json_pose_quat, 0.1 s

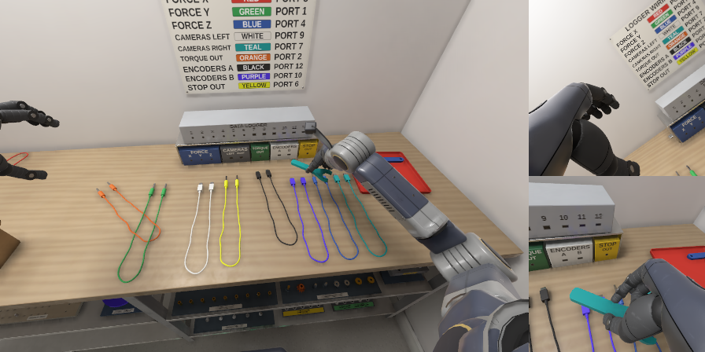R 603 -201 1020, 27 37 -89, 81 -58 0, 7, tips 16 31 124, 16 62 125, 6 45 63, -10 43 56, -22 42 51. L 450 360 1246, 63 -11 -76, -75 13 -65, 80, tips 15 1 124, 21 -94 126, 4 -94 125, -13 -94 122, -27 -94 107. Base. Head -5 44. Camera 115 -6 1469, 71 -6 -70, -9 -100 0
{"right": {"position": [0.603, -0.201, 1.020], "rotation": [0.107, -0.865, -0.444, -0.209], "gripper": 0.007, "thumb": [0.016, 0.031, 0.124], "index": [0.016, 0.062, 0.125], "middle": [0.006, 0.045, 0.063], "ring": [-0.010, 0.043, 0.056], "little": [-0.022, 0.042, 0.051]}, "left": {"position": [0.450, 0.360, 1.246], "rotation": [0.220, -0.603, 0.720, -0.263], "gripper": 0.080, "thumb": [0.015, 0.001, 0.124], "index": [0.021, -0.094, 0.126], "middle": [0.004, -0.094, 0.125], "ring": [-0.013, -0.094, 0.122], "little": [-0.027, -0.094, 0.107]}, "base": [0.000, 0.000, 0.000], "head": [-0.088, 0.769]}

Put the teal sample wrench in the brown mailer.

{"right": {"position": [0.580, -0.142, 1.019], "rotation": [0.120, -0.836, -0.496, -0.201], "gripper": 0.000, "thumb": [0.017, 0.037, 0.123], "index": [0.017, 0.056, 0.124], "middle": [0.006, 0.045, 0.064], "little": [-0.021, 0.042, 0.052]}, "left": {"little": [-0.028, -0.096, 0.107]}, "head": [-0.090, 0.769]}
